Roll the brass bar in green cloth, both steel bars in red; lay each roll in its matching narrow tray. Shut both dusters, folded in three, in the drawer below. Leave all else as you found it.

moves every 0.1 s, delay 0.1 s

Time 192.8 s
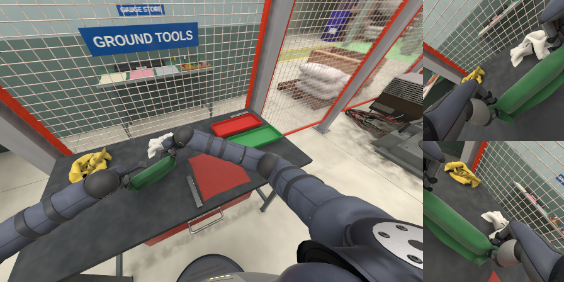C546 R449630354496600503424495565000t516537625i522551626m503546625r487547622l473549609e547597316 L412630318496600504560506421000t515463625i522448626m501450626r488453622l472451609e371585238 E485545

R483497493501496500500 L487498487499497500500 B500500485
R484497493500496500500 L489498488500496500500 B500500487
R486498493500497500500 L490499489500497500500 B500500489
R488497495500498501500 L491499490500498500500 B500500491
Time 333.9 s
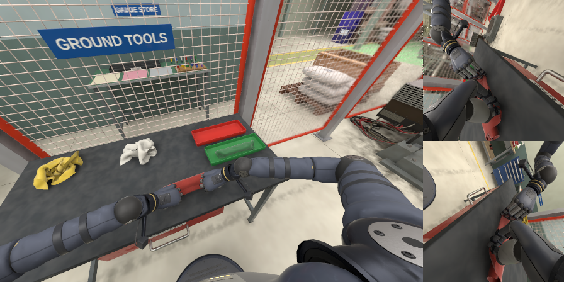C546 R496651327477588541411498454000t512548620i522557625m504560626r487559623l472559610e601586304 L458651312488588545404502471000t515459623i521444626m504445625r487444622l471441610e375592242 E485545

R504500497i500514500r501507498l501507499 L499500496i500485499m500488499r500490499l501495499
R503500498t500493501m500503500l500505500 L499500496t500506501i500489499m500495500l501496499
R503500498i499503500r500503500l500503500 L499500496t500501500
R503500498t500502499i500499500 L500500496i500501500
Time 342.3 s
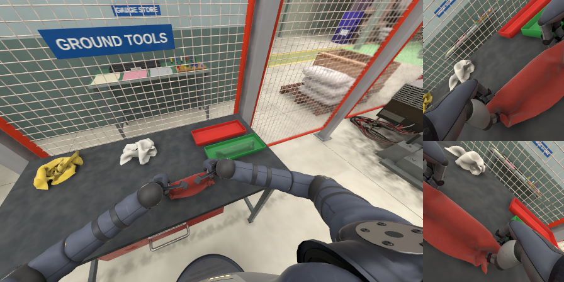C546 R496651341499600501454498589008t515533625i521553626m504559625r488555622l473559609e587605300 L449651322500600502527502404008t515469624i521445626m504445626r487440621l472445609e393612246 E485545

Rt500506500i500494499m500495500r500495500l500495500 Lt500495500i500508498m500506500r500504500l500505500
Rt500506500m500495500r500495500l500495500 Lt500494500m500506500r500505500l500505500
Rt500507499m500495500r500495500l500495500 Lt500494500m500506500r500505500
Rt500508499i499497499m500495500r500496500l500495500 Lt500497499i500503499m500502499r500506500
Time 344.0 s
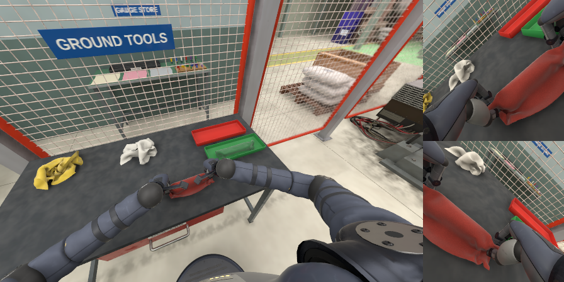C546 R496651341499600501454498589000t515539625i522552626m504550625r488547622l473549609e587605300 L449651323500600502527502404000t516464625i522449626m506450626r487453621l472451609e393612246 E485545

Rt505538481m501491495
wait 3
R500500500 L500500500
R500499501 L500499500
R500498501 L500497500
R501496500 L500496500
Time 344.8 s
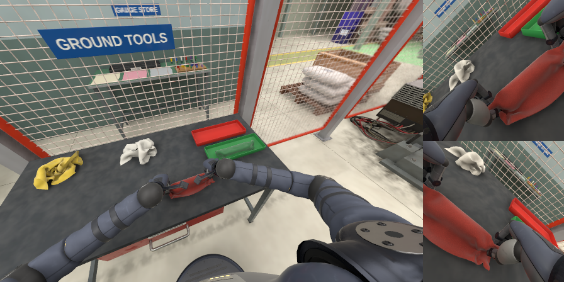C546 R496651341499600501454499589000t515539625i522552626m503550625r488547622l473549609e587605300 L449651322500600502527502404000t516464624i522449626m506450626r487453621l472451609e393611245 E485545

R501495500 L500495500
R500494500 L500494500
R500494500 L500494500
R500493500 L500493500
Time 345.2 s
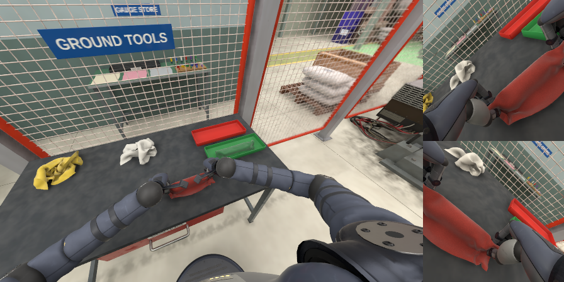C546 R496649341499600501454499589000t515539625i522552626m503550625r488547622l473549609e587604300 L449649322500600502527502404000t516464624i522449626m506450626r487453621l472451609e393611246 E485545

R500492500 L499492500
R501491500 L499491500
R501490500 L499490499
R501491500 L500490499e497495505
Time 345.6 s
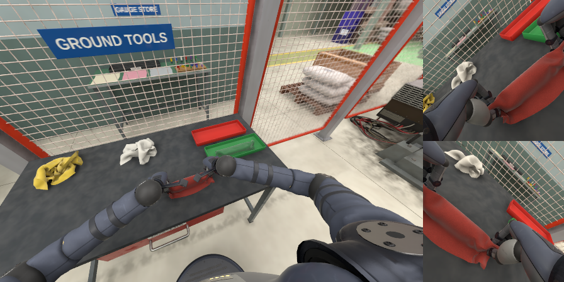C546 R496647341499600501454499589000t515539625i523552626m503550625r488547622l473549609e587604301 L449647322500600502527502404000t516464624i522449626m506450626r487453621l472451609e393611246 E485545

R500492500 L500492499
L499495500
R501497500 L499497500
hold
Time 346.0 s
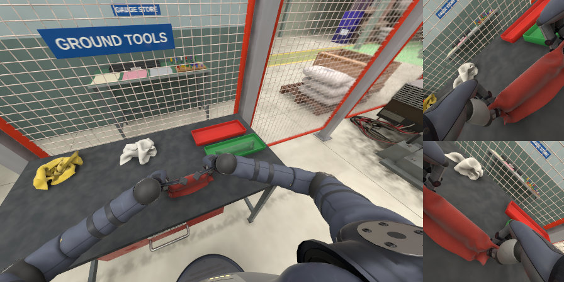C546 R496644341499600501454499589000t515539625i523552626m503550625r488547622l473549609e587603302 L449644322500600502527502404000t516464624i522449626m506450626r487453621l472451609e392609248 E485545

R501498500
hold
R501495500501500500500 L499496499
R501492501502500501500 L499492500501500501500
R500488502503500501500 L499488501502500501500
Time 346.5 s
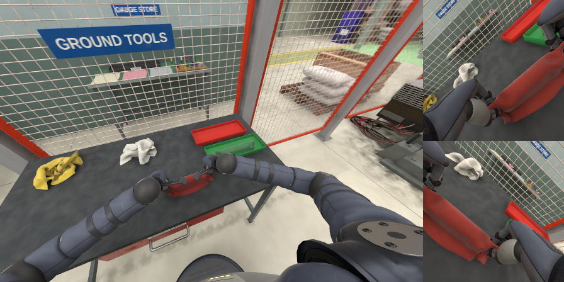C546 R496643341499600502454498589000t515539625i523552626m503550625r488547622l473549609e587603302 L449643322500600502527502404000t516464624i522449626m506450626r487453621l472451609e392609248 E485545

R500486502503500501500e502494504 L499486501503500501500
R500485503503500501500 L498486502504500501500
R499486504503500501500 L498486503504500502500
R498486504504500502500 L497486504504500502500
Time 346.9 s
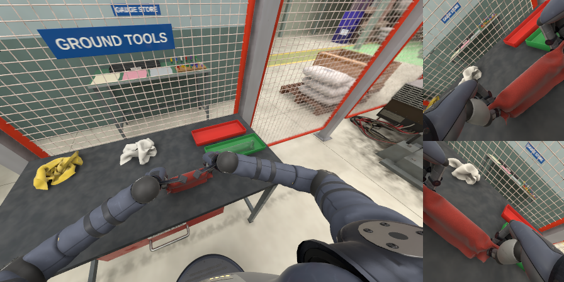C546 R495638342498600506454493589000t515540625i523553626m503550625r488547622l473549609e587601303 L448638323498600507527507404000t516464624i522449626m506450626r487453621l472451609e392608249 E485545

R498486505506499503500 L497487505505500502500
R498487507507499503500 L497488506507500503500
R498488508507500503500 L496488508507500503500
R497489510507500503500 L495489510507500502500
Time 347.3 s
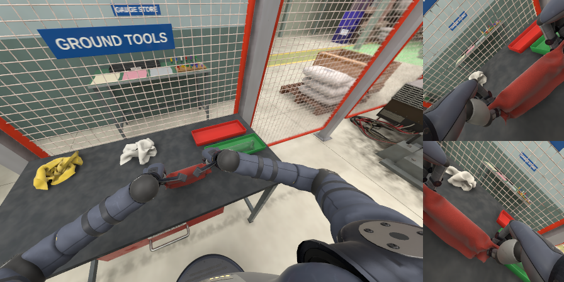C546 R494633345494599515454484587000t515540625i523553626m503550625r488547622l473549609e588601303 L447633326494599515526516405000t516463624i522449626m506450626r487453621l472451609e391607250 E485545

R495489512507500502500 L494490511507500502500
R495491511506500502500 L494491511506500503500
R497492509505500502500 L495492509505500502500
R499495506 L498495505503500501500
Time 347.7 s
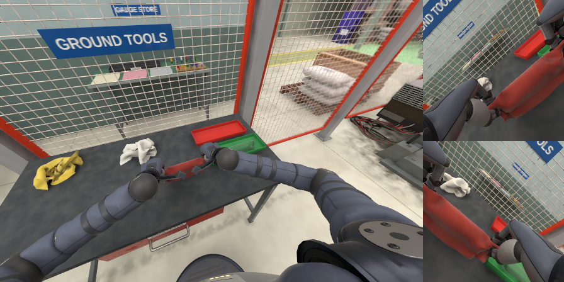C546 R492629350491597523455476586000t515540625i523553626m503550625r488547622l473549609e587601303 L445630331491597523526524406000t516463624i522449626m506450626r487453621l472451609e391607251 E485545

R500496502502500501500
hold
R501498500 L499498499
hold
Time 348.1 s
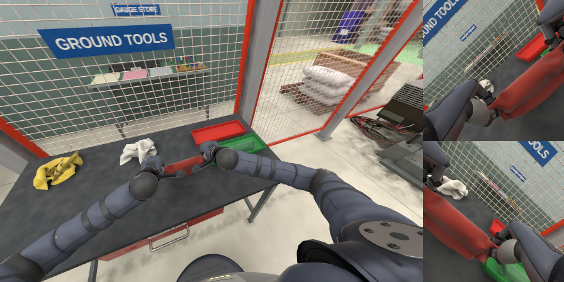C546 R491629351490596525455473585000t515540625i523553626m503550625r488547622l473549609e587601303 L445629333490596525525527407000t516463624i522449626m506450626r487453621l472451609e391606251 E485545

hold
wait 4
B501500499
B501500498
B502500498
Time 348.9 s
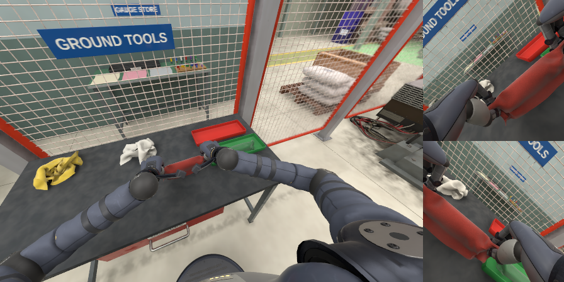C546 R491629351490596525455473585000t515540625i523553626m503550625r488547622l473549609e587601303 L445629333490596525525527407000t516463624i522449626m506450626r487453621l472451609e391606251 E485545

B502500497
B503500497
B503500497
B503500497
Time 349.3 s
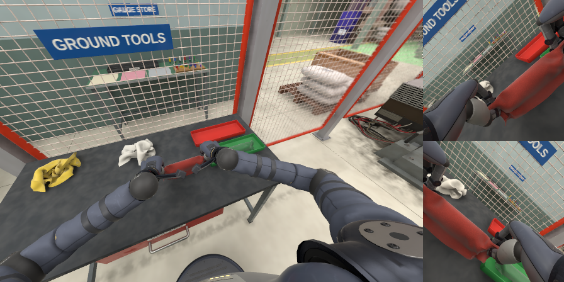C546 R491629351490596525455473585000t515540625i523553626m503550625r488547622l473549609e587601303 L445629333490596525525527407000t516463624i522449626m506450626r487453621l472451609e391606251 E485545

B503500496
B504500495
B504500495
B504500495
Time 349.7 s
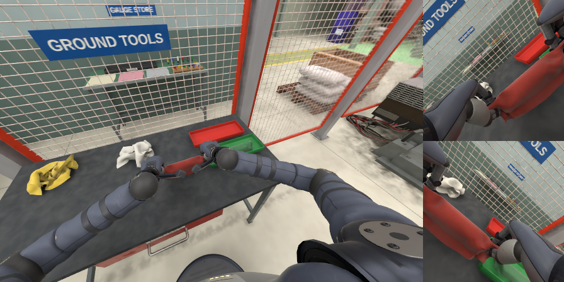C546 R491629352490596526455473585000t515540625i523553626m503550625r488547622l473549609e587601303 L445629333490596525525527407000t516463624i522449626m506450626r487453621l472451609e391606251 E485545

B505500495
B505500495
B505500495
B505500494
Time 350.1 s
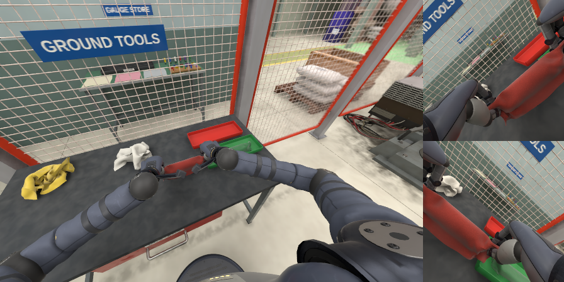C546 R491629351490596525455473585000t515540625i523553626m503550625r488547622l473549609e587601303 L445629333490596525525527407000t516463624i522449626m506450626r487453621l472451609e391606251 E485545

B505500494
B505500494
B506500495
B506500495
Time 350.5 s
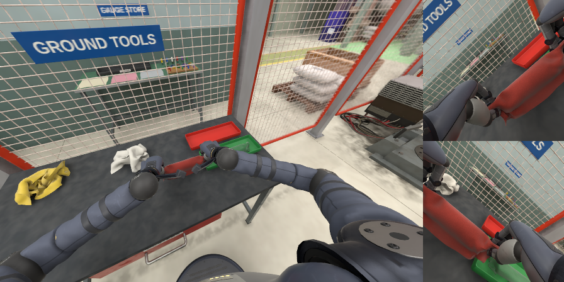C546 R491629352490596526455473585000t515540625i523553626m503550625r488547622l473549609e587601303 L445629333490596525525527407000t516463624i522449626m506450626r487453621l472451609e391606251 E485545

B505500494
B505500494
B505500494
B505500495
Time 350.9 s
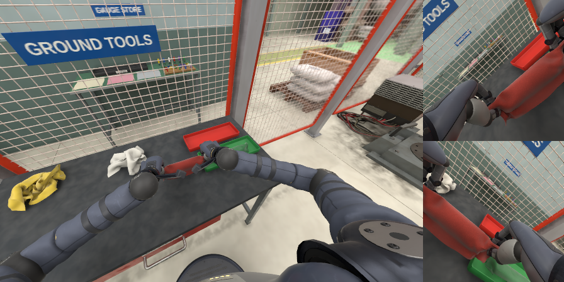C546 R491629352490596525455473585000t515540625i523553626m503550625r488547622l473549609e587601303 L445629333490596525525527407000t516463624i522449626m506450626r487453621l472451609e391606251 E485545

B504500495
B504500495
B504500495
B504500496
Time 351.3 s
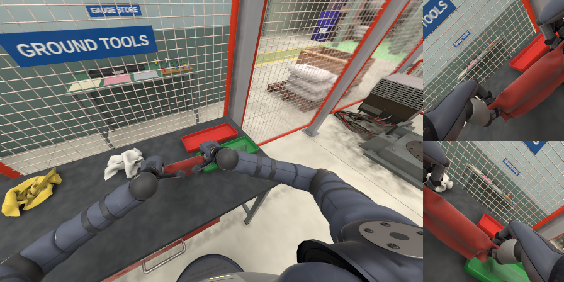C546 R491629351490596525455473585000t515540625i523553626m503550625r488547622l473549609e587601303 L445629333490596525525527407000t516463624i522449626m506450626r487453621l472451609e391606251 E485545

B504500496
B504500496
B503500497
B502500497
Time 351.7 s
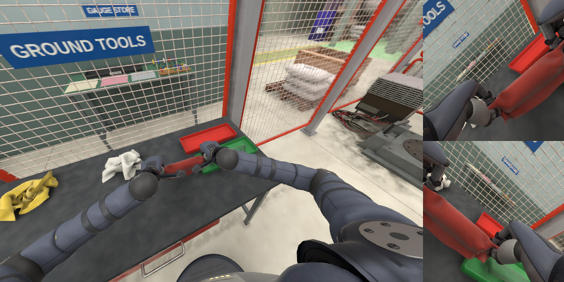C546 R491629351490596525455473585000t515540625i523553626m503550625r488547622l473549609e587601303 L445629333490596525525527407000t516463624i522449626m506450626r487453621l472451609e391606251 E485545

B502500498
B502500498
hold
B501500499
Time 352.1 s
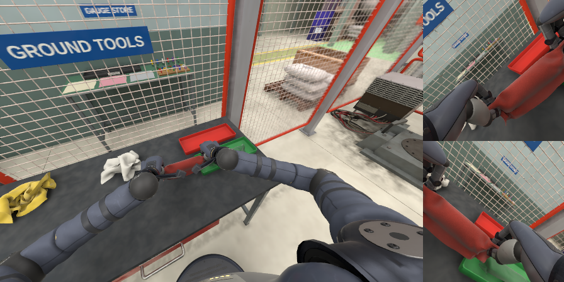C546 R491629352490596525455473585000t515540625i523553626m503550625r488547622l473549609e587601303 L445629333490596525525527407000t516463624i522449626m506450626r487453621l472451609e391606251 E485545

hold
hold
hold
B501500499
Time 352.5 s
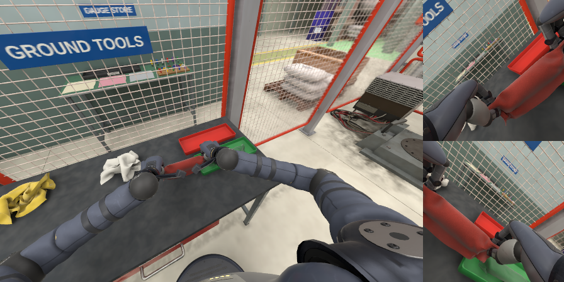C546 R491629351490596525455473585000t515540625i523553626m503550625r488547622l473549609e587601303 L445629333490596525525527407000t516463624i522449626m506450626r487453621l472451609e391606251 E485545

hold
B502500498
B502500497
B503500497
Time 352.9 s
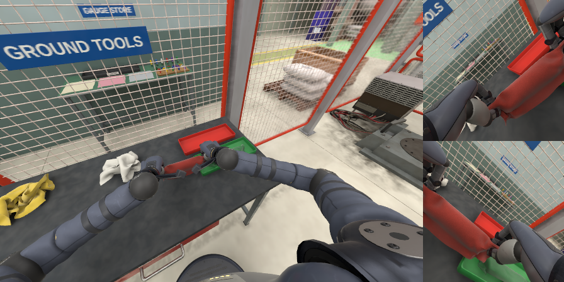C546 R491629351490596525455473585000t515540625i523553626m503550625r488547622l473549609e587601303 L445629333490596525525527407000t516463624i522449626m506450626r487453621l472451609e391606251 E485545

B503500497
B503500496
B503500496
B504500496
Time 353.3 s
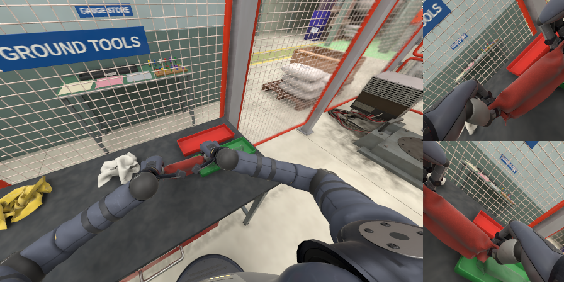C546 R491629351490596525455473585000t515540625i523553626m503550625r488547622l473549609e587601303 L445629333490596525525527407000t516463624i522449626m506450626r487453621l472451609e391606251 E485545

B504500495
B505500495
B505500495
B505500495
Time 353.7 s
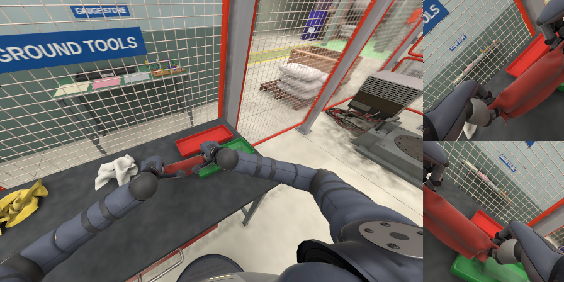C546 R491629351490596525455473585000t515540625i523553626m503550625r488547622l473549609e587601303 L445629333490596525525527407000t516463624i522449626m506450626r487453621l472451609e391606251 E485545

B505500494
B505500494
B505500494
B505500495
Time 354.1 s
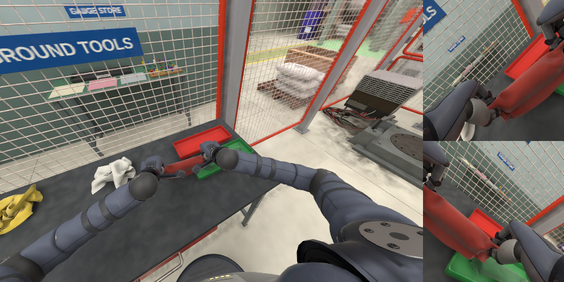C546 R491629351490596525455473585000t515540625i523553626m503550625r488547622l473549609e587601303 L445629333490596525525527407000t516463624i522449626m506450626r487453621l472451609e391606251 E485545

B505500494
B505500494
B505500494
B505500495
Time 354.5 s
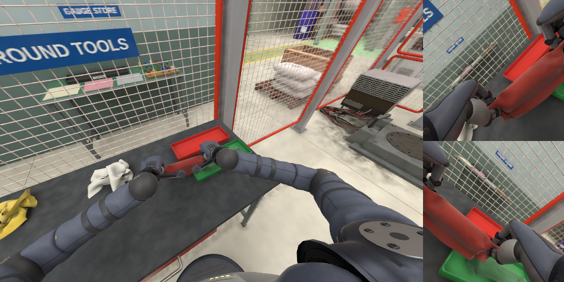C546 R491629351490596525455473585000t515540625i523553626m503550625r488547622l473549609e587601303 L445629333490596525525527407000t516463624i522449626m506450626r487453621l472451609e391606251 E485545

B505500495
B505500495
B505500495
B505500495
